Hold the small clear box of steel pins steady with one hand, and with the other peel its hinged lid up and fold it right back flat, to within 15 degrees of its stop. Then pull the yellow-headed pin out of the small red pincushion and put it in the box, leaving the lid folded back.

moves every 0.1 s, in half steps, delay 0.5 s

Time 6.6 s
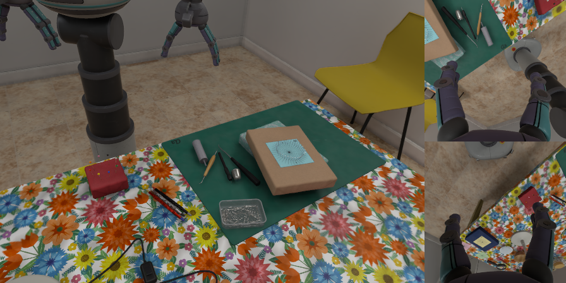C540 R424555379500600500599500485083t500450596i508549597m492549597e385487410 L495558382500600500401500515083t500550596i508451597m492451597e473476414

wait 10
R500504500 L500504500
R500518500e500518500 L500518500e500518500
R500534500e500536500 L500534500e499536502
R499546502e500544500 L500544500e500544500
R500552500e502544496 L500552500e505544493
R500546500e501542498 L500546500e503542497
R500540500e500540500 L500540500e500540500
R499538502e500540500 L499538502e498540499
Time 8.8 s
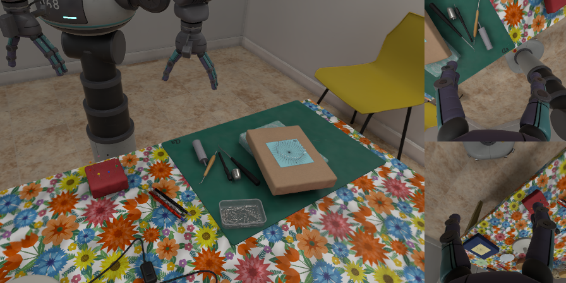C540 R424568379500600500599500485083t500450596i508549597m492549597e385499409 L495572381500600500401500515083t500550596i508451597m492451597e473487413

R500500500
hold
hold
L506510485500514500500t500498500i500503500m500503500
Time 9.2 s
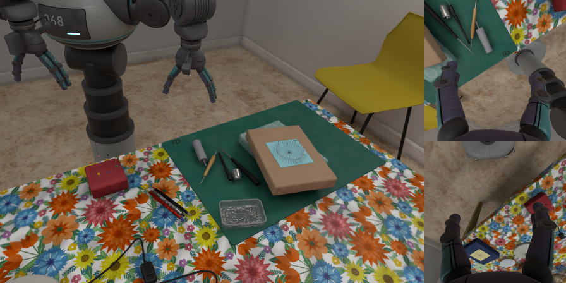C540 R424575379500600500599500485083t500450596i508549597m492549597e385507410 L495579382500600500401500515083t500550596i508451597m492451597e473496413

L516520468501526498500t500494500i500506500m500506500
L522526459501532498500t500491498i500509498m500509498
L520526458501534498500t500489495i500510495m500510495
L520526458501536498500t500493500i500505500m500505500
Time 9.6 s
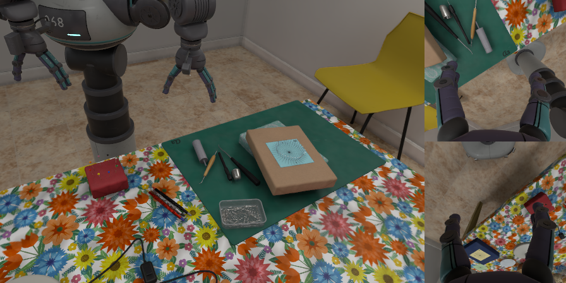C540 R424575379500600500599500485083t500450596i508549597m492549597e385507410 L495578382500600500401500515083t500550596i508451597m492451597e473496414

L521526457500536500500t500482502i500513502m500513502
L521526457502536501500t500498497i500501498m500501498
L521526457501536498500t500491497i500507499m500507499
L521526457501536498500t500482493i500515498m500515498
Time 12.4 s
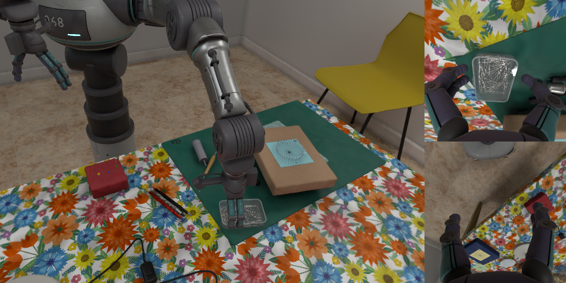C540 R424575379500600500599500485083t500450596i508549597m492549597e385507410 L518611335505600501488500599061t500537590i508464591m492464591e496544382

Li500505496m500505496
L500504500t500496496i500505496m500505496
L500504500t500499499i500502498m500501499
L500504500t500493502i500506500m500506500
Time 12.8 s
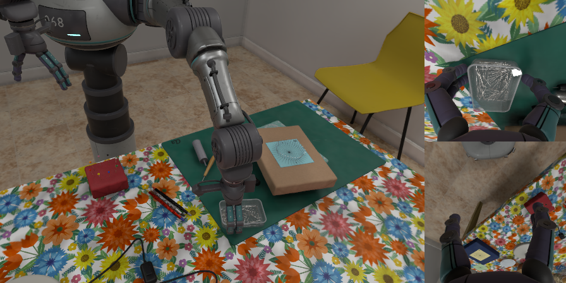C540 R424575379500600500599500485083t500450596i508549597m492549597e385507410 L518615336505600501488500599061t500536590i508464591m492464591e496548381

L499504502t500483499i500513499m500513499
L499502502t500476495i500518496m500519496
Li500518496
Lt500479492i500519494m500520494
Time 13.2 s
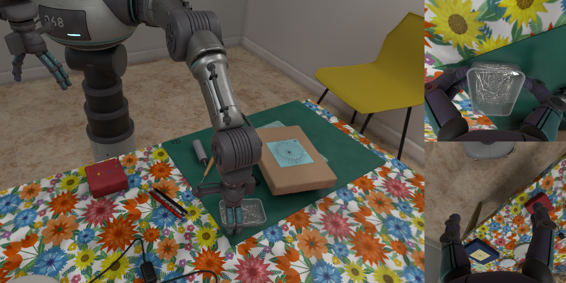C540 R424575379500600500599500485083t500450596i508549597m492549597e385507410 L518617335505600501488500599051t500532586i508469587m492469587e496549381

hold
hold
L500494500m500519494
L500486500
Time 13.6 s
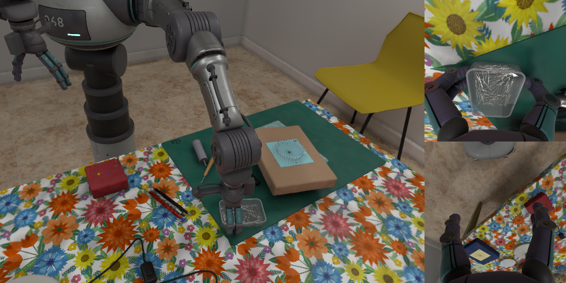C540 R424575379500600500599500485083t500450596i508549597m492549597e385507410 L518617335505600501488500599048t500530587i508470587m492470587e496550381

L500480500
L500474500
L500472500
L500474500
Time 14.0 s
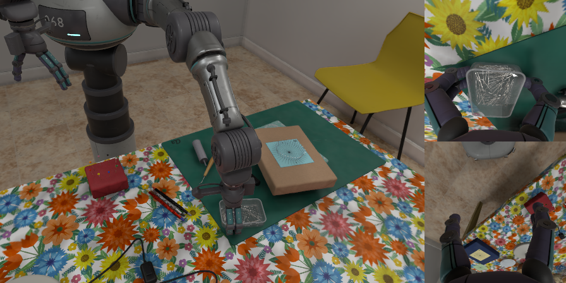C540 R424575379500600500599500485083t500450596i508549597m492549597e385507410 L518617335505600501488500599048t500530587i508471587m492471587e496550381

L499484502
hold
hold
hold
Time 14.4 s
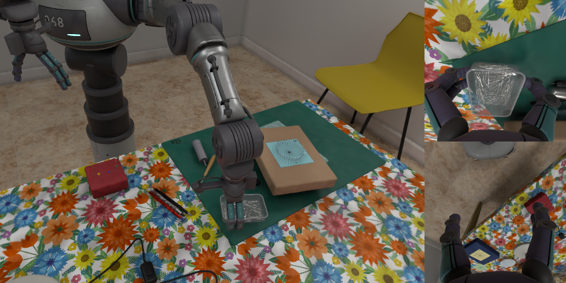C540 R424575379500600500599500485083t500450596i508549597m492549597e385507410 L518612335505600501488500599048t500530587i508471587m492471587e496546381

L492500509500516500500
L481500518500532500500
L477498523500538500500
L477500523500538500500
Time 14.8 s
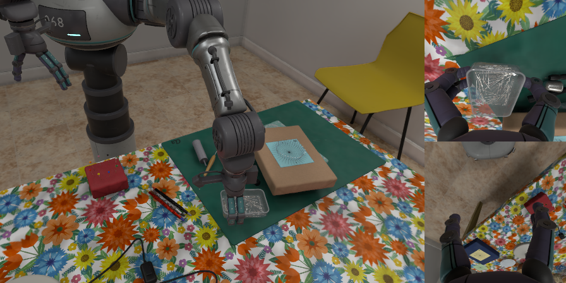C540 R424575379500600500599500485083t500450596i508549597m492549597e385507410 L518610336505600501488500599048t500530587i508471587m492471587e496543382

L478500521500538500500
L478500521500538500500
L477500523500538500500
R502500501501502498500 L479500524500538500500
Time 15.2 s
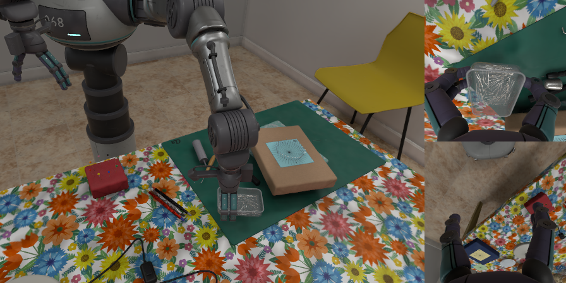C540 R424575379500600500599500485083t500450596i508549597m492549597e385507410 L516610338505600500504500600048t500530587i508471587m492471587e496540383

R508506501499508491500 L479500524500538500500
R515512500496516483500 L477500523502538501500
R518516499495520481500 L478500521502538501500
R518516499497520481500 L478498521500538500500
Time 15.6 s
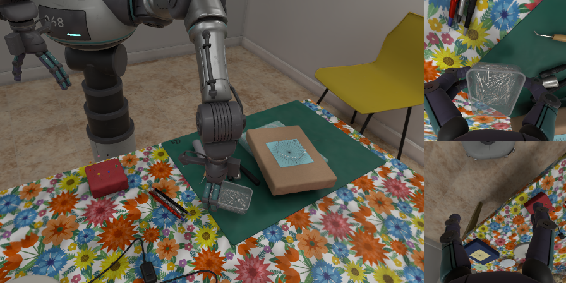C540 R424575379500600500599500485083t500450596i508549597m492549597e385507410 L510610343505600498536500593048t500530587i508471587m492471587e497531385

R520516500498520480500 L477500523500536500500
R519516501498520480500 L477500523500536500500
R517516501498520480500 L478500521500538500500
R517516501495520481500 L480500522500538500500
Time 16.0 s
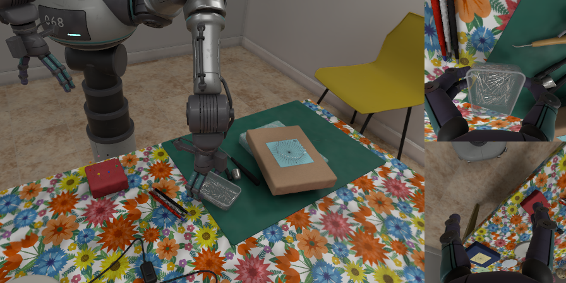C540 R426577379508600498597492477083t500450596i508549597m492549597e384507410 L506610348504600497558500581048t500530587i508471587m492471587e497528387

R518516499495520481500 L478500521500538500500
R520516500498520480500 L477500523500538500500
R519518501498520480500 L477500523500538500500
R517518501495520481500 L479500524500538500500
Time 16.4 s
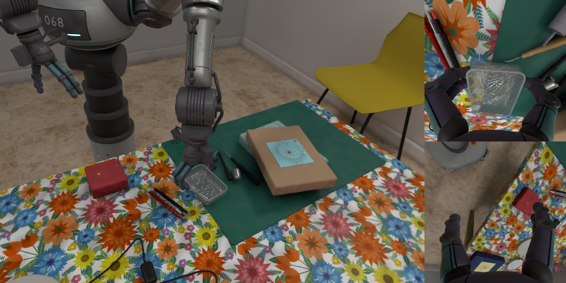C540 R431580379523597494590477463083t500450596i508549597m492549597e384508409 L501610352503600496579500562048t500530587i508471587m492471587e497525389

R518516499495520481500 L480498522500538500500
R520516500498518480500 L478500521500538500500
R519516501498518480500 L478500521500538500500
R517516501495520481500 L477500523502538501500
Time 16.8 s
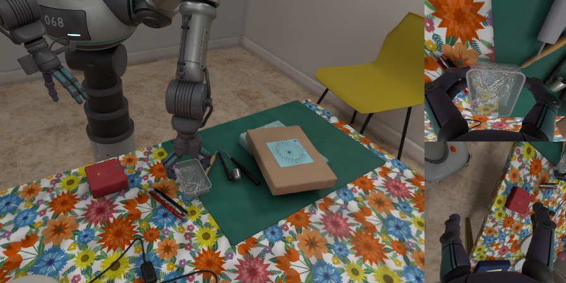C540 R435584379536593488579463450083t500450596i508549597m492549597e385509409 L496610357502600495593500537048t500530587i508471587m492471587e497522391

R520516500495520481500 L477500523500536500500
R520518500498520480500 L477500523500536500500
R517518501498520480500 L478500521500538500500
R519516501496520479500 L478500521500538500500
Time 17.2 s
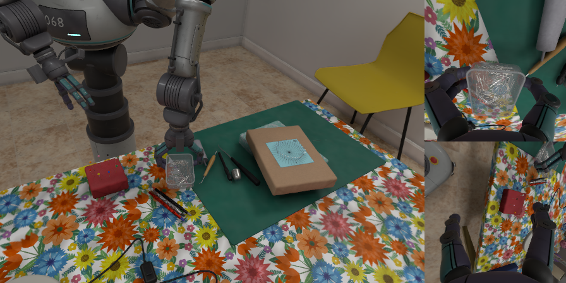C540 R439588378547586479564451441083t500450596i508549597m492549597e388510408 L491611362501600495600500508048t500530587i508471587m492471587e496520392

R522516500496520479500 L480500522500538500500
R520518500497520481500e519524486 L477500523500538500500
R519518501497520481500e510528481 L477500523500538500500t500479491i500519496m500519495
R519516501498520480500e507534477 L478500521500538500500
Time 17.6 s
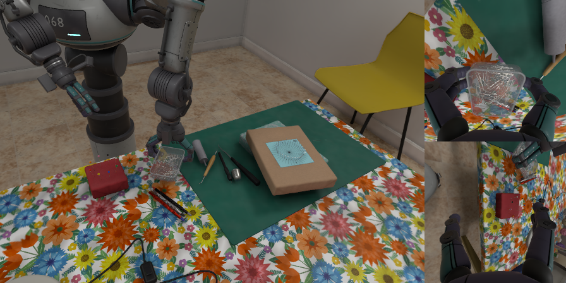C540 R444591378555578469546441433083t500450596i508549597m492549597e393512407 L486611367499600495598500480048t500530587i508471587m492471587e495518392

R519516501498520480500e506538476 L480500522502536501500
R522518500495520481500e502544475 L481502520502532501500
R525520498495520481500e503552473 L489510511500520500500
R527522492497518481500e503558473 L496520505
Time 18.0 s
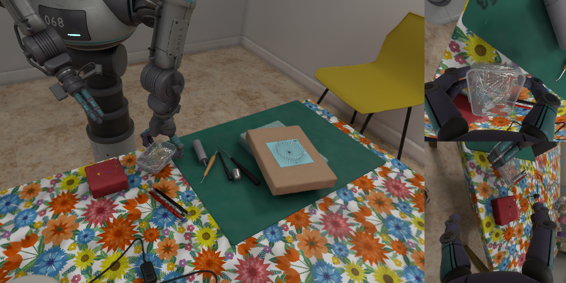C540 R448595378560568458526434430083t500450596i508549597m492549597e398516405 L482611371498600495588500453048t500530587i508471587m492471587e492516392

R533526484498514484500e500564474 L497524501
R536528476498510488500e499566478 L500522500
R532522475e498556484 L500518500
R524516480e498540490 L500512500
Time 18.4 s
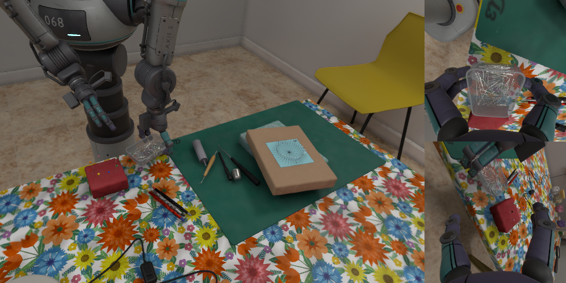C540 R453599378563557447505430429083t500450596i508549597m492549597e399524400 L478612376496600496573500432048t500530586i508470587m492470587e488515391

R512508488e495518496 L500506500
Re496504498
R500498500
hold
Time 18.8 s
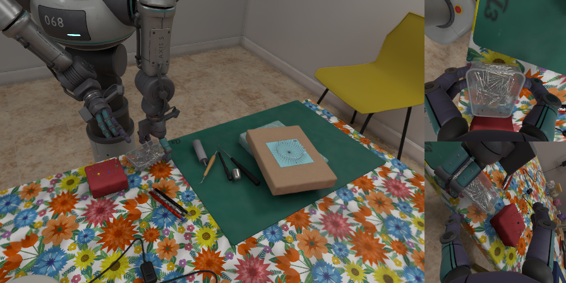C540 R460605374563550440490429430083t500450596i508549597m492549597e399538395 L477616376497600496572500431048t500530586i508470587m492470587e482518387

R500500500
R507502499 L500502500
R515502495e503512499 L500504500
R516502494e499516497 L500506500
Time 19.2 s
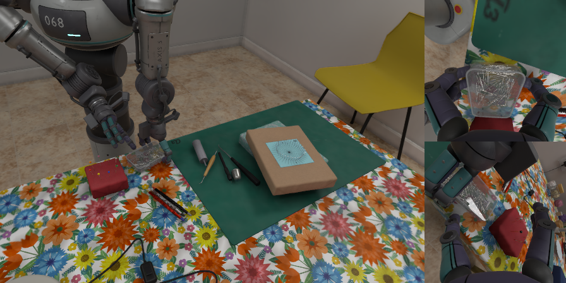C540 R462606371563550441490429430083t500450596i508549597m492549597e399543393 L477618376497600497572500431048t500530586i508470587m492470587e480520386

R510502491e499516497 L500508500
R508500492e494510498
R505498493e493510497 L503508499
R504494495e494506498 L503510499
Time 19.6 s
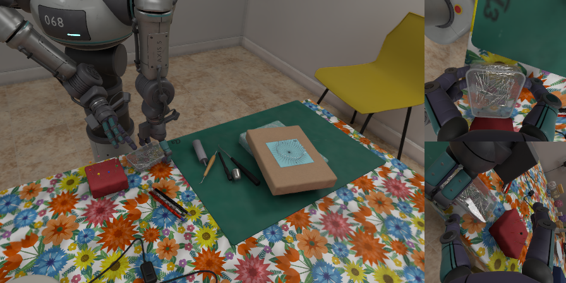C540 R463606371563550441490429430083t500450596i508549597m492549597e399543393 L477618376497600497572500431048t500530586i508470587m492470587e480520386

R506488496e496500498 L503512499
R506482496e496498498 Lt500479494i500518495m500518494
R503480497t500504502e490494498
R503484497t500507504e490496498
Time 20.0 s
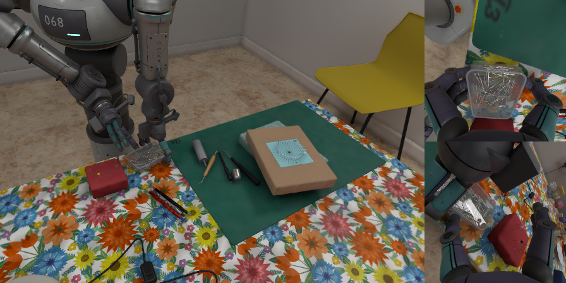C540 R466606369563550441490429430083t500449596i508549597m492549597e398547393 L477618376496600497572500431048t500530585i508471586m492471587e480520386

R503488497t500509504e496502498
Rt500510504
R503498499t500506502 L503510499
Rt500506502
